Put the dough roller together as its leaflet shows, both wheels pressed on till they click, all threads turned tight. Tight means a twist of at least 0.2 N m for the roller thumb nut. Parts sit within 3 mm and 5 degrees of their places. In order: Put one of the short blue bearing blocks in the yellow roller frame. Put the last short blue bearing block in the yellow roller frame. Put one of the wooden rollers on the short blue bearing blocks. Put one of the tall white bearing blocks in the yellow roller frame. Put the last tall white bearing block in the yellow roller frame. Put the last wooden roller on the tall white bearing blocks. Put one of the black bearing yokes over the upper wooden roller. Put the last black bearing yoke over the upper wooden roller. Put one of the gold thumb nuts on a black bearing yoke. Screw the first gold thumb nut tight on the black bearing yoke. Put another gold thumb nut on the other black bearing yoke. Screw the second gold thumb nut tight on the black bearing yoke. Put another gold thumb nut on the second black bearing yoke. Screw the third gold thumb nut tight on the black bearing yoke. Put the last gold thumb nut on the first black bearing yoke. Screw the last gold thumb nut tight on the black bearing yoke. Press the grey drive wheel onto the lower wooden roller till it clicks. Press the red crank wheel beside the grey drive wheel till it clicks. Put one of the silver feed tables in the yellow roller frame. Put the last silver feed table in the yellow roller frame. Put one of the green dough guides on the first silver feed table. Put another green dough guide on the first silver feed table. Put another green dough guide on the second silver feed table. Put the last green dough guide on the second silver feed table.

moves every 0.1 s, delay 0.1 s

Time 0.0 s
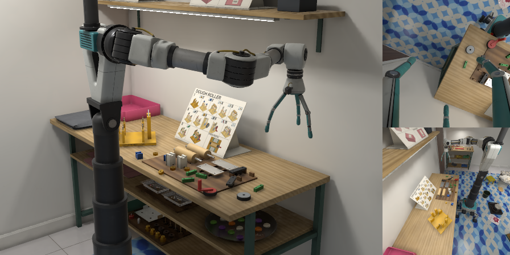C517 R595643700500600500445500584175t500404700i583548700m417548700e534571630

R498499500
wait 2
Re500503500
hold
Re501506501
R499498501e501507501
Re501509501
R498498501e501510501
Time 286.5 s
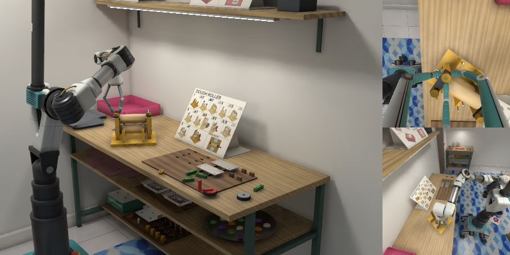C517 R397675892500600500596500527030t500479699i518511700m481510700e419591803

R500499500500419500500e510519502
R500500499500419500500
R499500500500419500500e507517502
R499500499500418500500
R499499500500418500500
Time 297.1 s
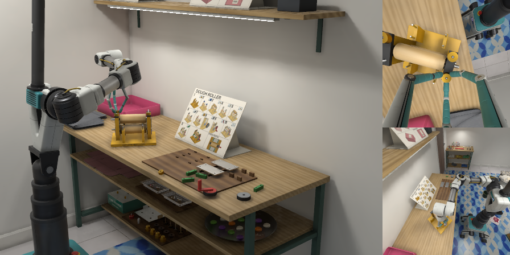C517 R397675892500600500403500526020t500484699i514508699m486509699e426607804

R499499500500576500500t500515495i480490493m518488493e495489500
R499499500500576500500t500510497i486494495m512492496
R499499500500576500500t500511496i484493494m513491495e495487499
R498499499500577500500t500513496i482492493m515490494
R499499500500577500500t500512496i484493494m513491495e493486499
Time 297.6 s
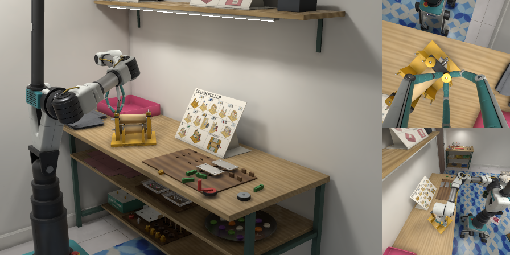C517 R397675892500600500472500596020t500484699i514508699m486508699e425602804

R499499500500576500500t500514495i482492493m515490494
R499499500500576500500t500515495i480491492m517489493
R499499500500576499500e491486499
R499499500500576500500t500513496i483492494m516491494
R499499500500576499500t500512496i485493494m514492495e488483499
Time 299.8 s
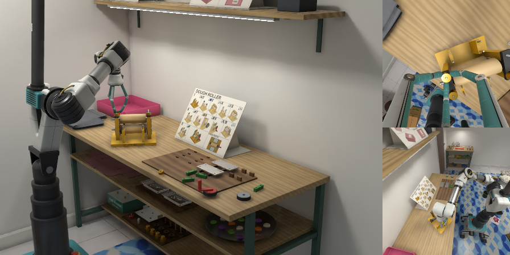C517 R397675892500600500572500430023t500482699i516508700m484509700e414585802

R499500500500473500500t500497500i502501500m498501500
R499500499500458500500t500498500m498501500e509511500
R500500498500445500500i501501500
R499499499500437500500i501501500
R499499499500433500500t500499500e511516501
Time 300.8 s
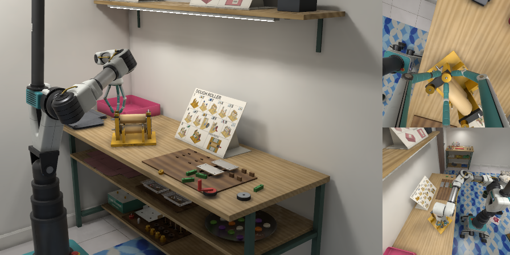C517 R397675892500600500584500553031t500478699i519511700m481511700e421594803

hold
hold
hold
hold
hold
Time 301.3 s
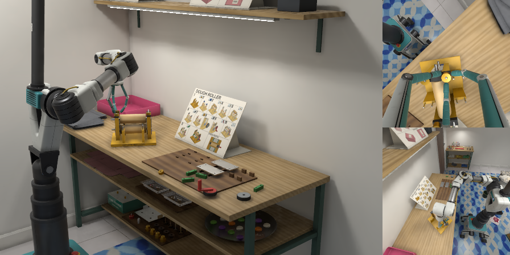C517 R397675892500600499555501584031t500478699i519511700m481511700e422597803

Rt500503500i497498500m503498500
Rt500505500i495497500m505497500
hold
Rt500505500i495497500m505497500
Rt500504499i494496498m507496498
R499500499501501500500t500515495i480489492m520489492
Rt500525490i468482484m532481484
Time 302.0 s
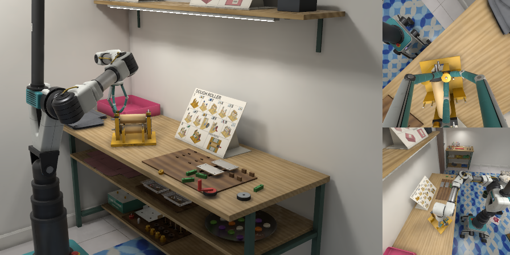C517 R397675892500600499555500584022t500483700i515509700m485509700e422597803

R499500499500502500500t500528488i465479481m536479481
R499500500500504500500m534478481
R499499500500506500500
R499499500500511500500
R499499500500517500500m533478482
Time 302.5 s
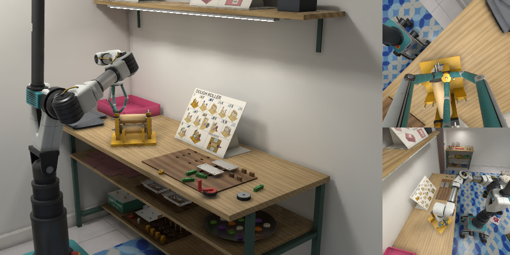C517 R397675892500600500558500582018t500485698i513508699m488509699e423597803

R499499500500527500500e495494501
R498499500500536500500i465481482m531477483
R498499500500547500500
R498499500500554500500i464482482m530475483e491488500
R498499500500550500500
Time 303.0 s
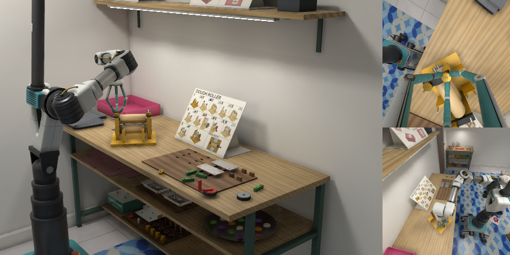C517 R398675892500600500584500555018t500484698i515506699m489510699e421595803

R498499500500542499500i462485482m527473483
R498499501500532499500m525471484
R498499502500524500500i459488482m523469484
R499499502500518500500
R500499503501513500500i457490481
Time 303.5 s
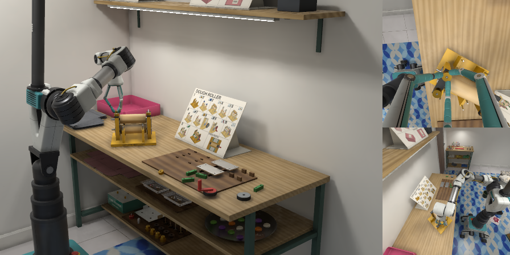C517 R397675891500600499600500504018t500485698i518504699m491509699e419591803

R500499503501509500500i456491481m524472484
R500499503500506500500
R500499503500504500500t501526490i455492481m524471484
hold
Rt501526490i455493481m524471484
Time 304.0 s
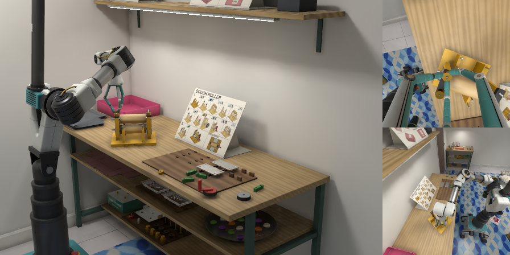C517 R397675891500600499600500492018t500485698i518504699m490508699e418590803

Rt501526490i454494481
hold
Rt501526489i454495480
Rt501519493i466489486m519479489
Rt500507498i488498497m507493497
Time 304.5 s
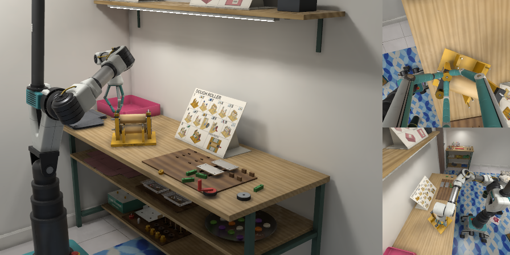C517 R397675891500600499600500492018t500485698i517505699m489507699e418590803

R500498502t500499500i501500500m500501500
Rt500499500i501501500m499501500
Rt500499500i501502500m498500500
Rt500499500i502502500m499500500
Rt500495500i504504500m495503500
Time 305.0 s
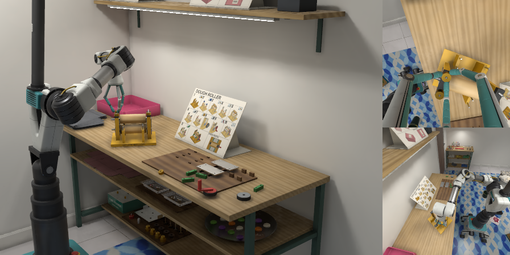C517 R397675891500600500600500491024t500482699i519505700m486509699e418590803

Rt500492500i503505500m492505500
Ri502505500m493504500
R499499500t500498501i500504500
R499492500m499500500
R499484500
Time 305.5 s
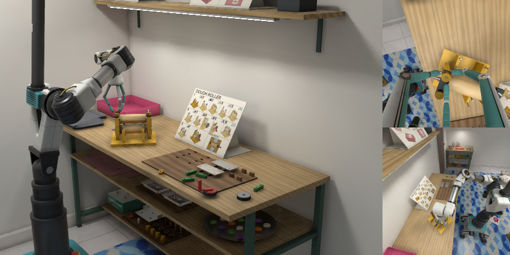C517 R397675892500600500600500491038t500474699i522512700m478513700e418590803

R498476499e495490497
R498472499
R499477499
hold
hold
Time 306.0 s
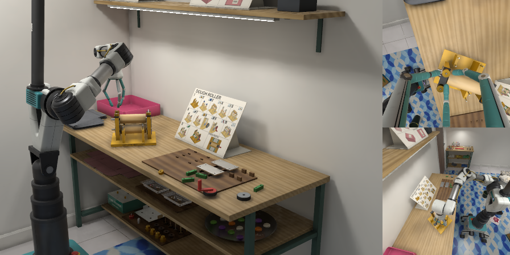C517 R397666892500600500600500491038t500475700i522512700m478513700e417587802

hold
hold
hold
B500503500
B502510498
B504522495
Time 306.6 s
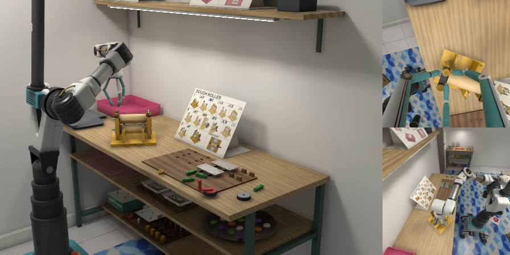C517 R397665892500600500600500491038t500475700i522512700m478513700e416586802

B507534493
B509545491
B510553489
B511559487
B512562487
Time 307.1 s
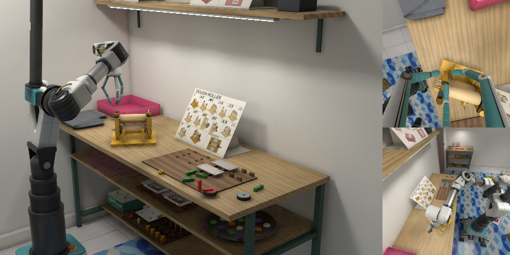C517 R392665908500600500599500488038t500475700i522512700m478513700e407587819

B513563487
B513561487
B512558488
B510552489
B508544491
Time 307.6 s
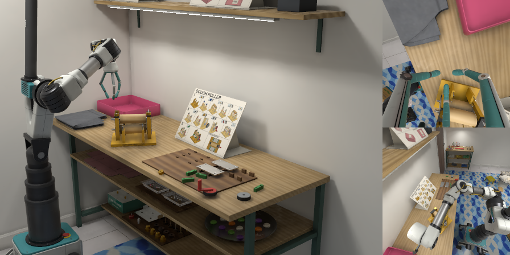C517 R385666936500600500599500483038t500475700i522512700m478513700e396586844

B506534493
B504522495
B502510498
hold
hold
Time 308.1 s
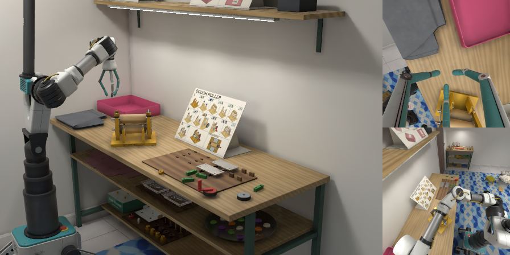C517 R381666950500600499598500481038t500475700i522512700m478513700e392586856

hold
hold
hold
hold
hold
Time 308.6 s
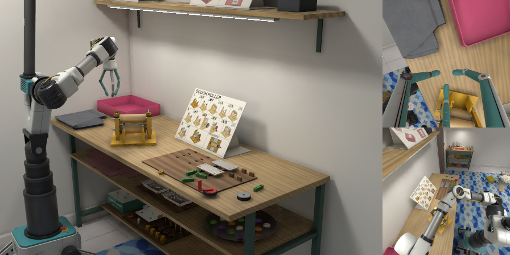C517 R382665948500600500598500481038t500475700i522512700m478513700e391586857

hold
hold
R499494499
R499488499
R500483497500499500500
R503484493500498500500
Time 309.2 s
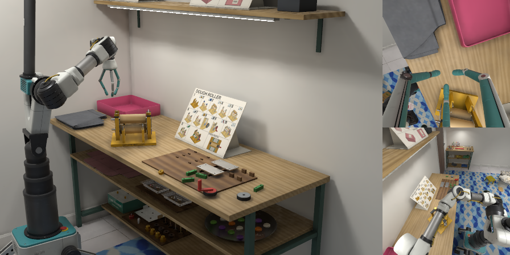C517 R381664949500600500598500481038t500475700i522512700m478513700e391586857

R512490481499496500500
R521498467499494500500e526490473
R532505450498490499500
R539509438498486499500
R544512430497483499500e548495443
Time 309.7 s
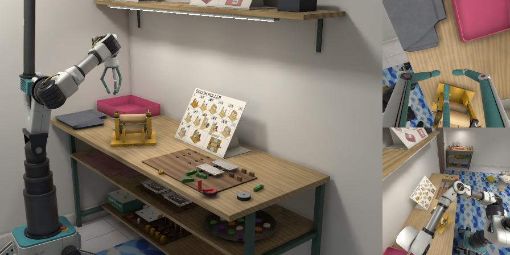C517 R387661940500600499599500487038t500475700i522512700m478513700e398582849

R546514427497481499500e546498440
R546514426496479498500e541500439
R545514426496478498500e538503437
R545514427496476498500e534506437
R544514427496475497500e531509435
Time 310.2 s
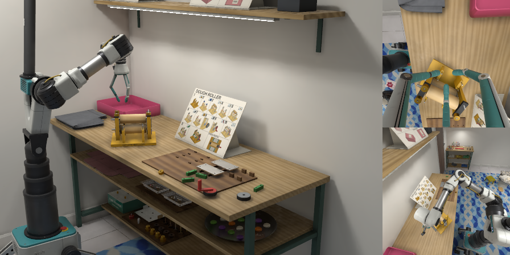C517 R406666912503600496599497513038t500475700i522512700m478513700e416580825

R544514427496474497500e526509434
R542514426496473496500
R540514425496473496500
R537514423496472495500
R535514421496472495500e510518421
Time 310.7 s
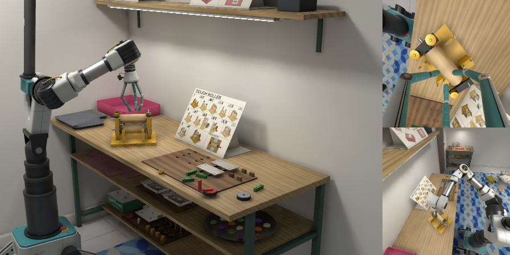C517 R424672883509599494588495547038t500475700i522512700m478513700e426583797

R532514420497471495500e504520416
R529513419497471495500e498523411
R526513418498471495500e491528407
R523513416498471495500
R520513416499472495500
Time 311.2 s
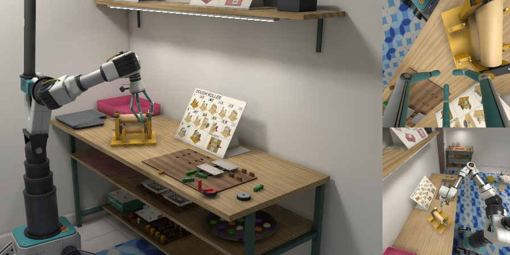C517 R438677851518598496563492577038t500475700i522512700m478513700e428592763

R519513415499472495500
R518513414499473495500
R518512414499473494500
R518513414500474495500
R518513414500475495500
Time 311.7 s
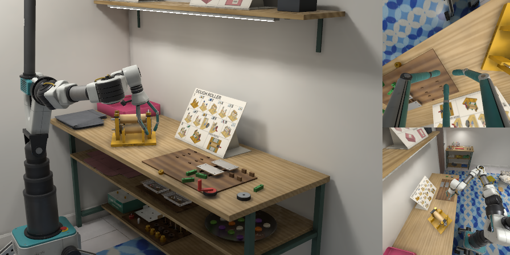C517 R447682818524597504529488595038t500475700i522512700m478513700e414612725

R519513414500477495500e423569440
R519513414500478495500e424565453
R519514415500479496500e428560465
R518517419500481497500e436552476
R516522428500484497500e444541483
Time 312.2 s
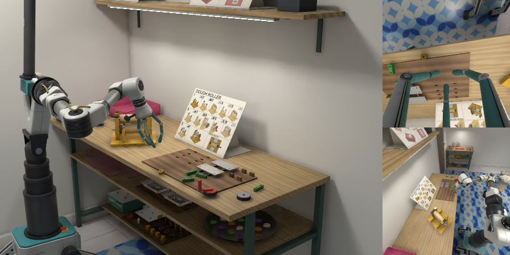C517 R456687785527595514497486599038t500475700i522512700m478513700e385638701

R511530447500487497500e458529490
R506538467500490498500e470519494
R502539484500493499500e480511496
R500535493e486507497
R499524498
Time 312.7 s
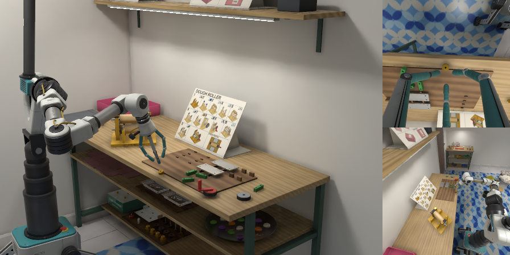C517 R460699765526594520479485597038t500475700i522512700m478513700e369650696

hold
R499505501500500499500
hold
hold
hold
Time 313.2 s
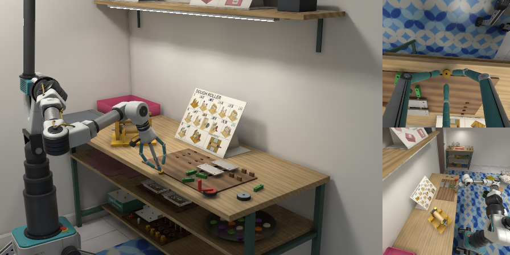C517 R460706764527594521477485596038t500475700i522512700m478513700e367650696

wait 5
R499499501
hold
hold
R501506503500500501500
R504513504500499502500
R505519505
R505520505
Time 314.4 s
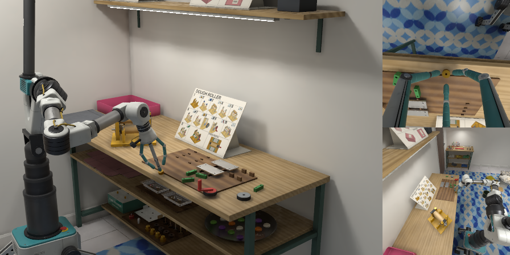C517 R461707765526594521477485596038t500475700i522512700m478513700e368650696

R503515504e506491500
R501509503e504489499
hold
hold
hold
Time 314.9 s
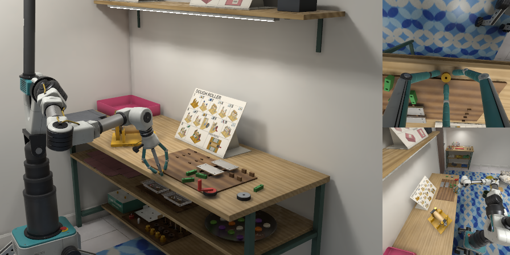C517 R463713767525595521477485596038t500475700i522512700m478513700e371646696

hold
hold
Rt500506500i495498500m504497500
hold
Rt500506500i495498500m504497500
Rt500506500i496497500m505498500
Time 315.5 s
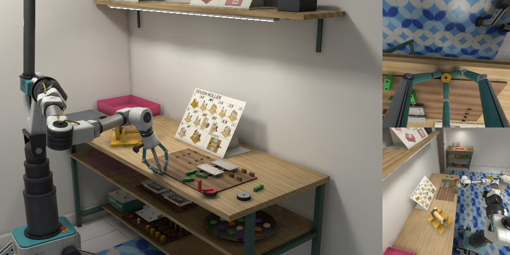C517 R463713767525595521477485596028t500481700i518511700m481511700e371645696

Rt500506500i496497500m504498500
Rt500506500i496497500m504498500
Rt500502499i498499499m501499499
Rt500506497i492495497m507496497
Rt500511496i486492495m513492495
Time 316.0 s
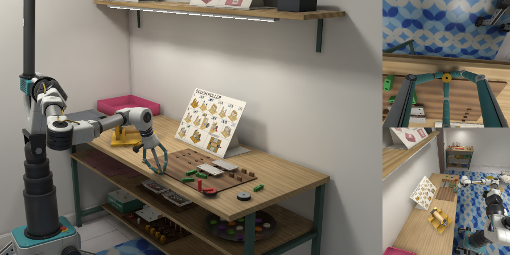C517 R463713767525595521477485596022t500484700i516510700m484509700e371646696

Rt500514495i483490493m516491494
hold
Rt500511497i486491495m513492496
Rt500508498i489492496m510494497
hold
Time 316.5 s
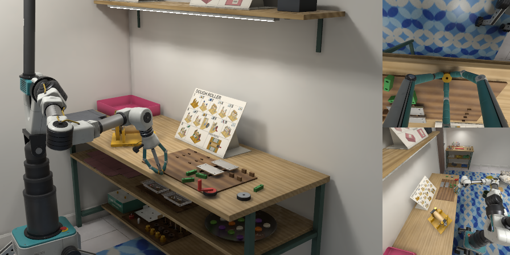C517 R463713767525595521477485596020t500486699i515510699m485509699e371646696

hold
R499493500t500509497
R499487500
R499480500
R498477501
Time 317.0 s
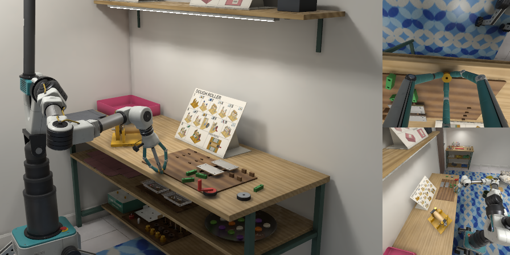C517 R463711766525595521477485596020t500485699i515509699m485509699e371645696

R498481501
hold
R499494500
R499497500
hold
